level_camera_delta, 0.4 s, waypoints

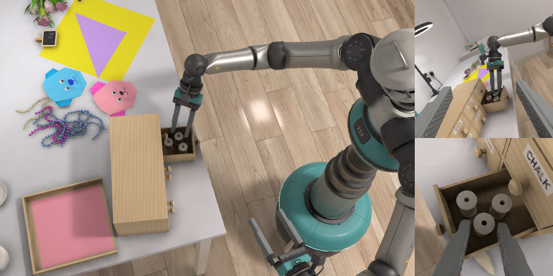R -25 1481 722, -19 82 -54, -94 -1 33, 34. L 198 1246 371, -44 7 89, 84 39 38, 80. Camera 1544, 4 90 43, 100 -4 0

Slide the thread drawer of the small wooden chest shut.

R532466510498513501500 L500500500
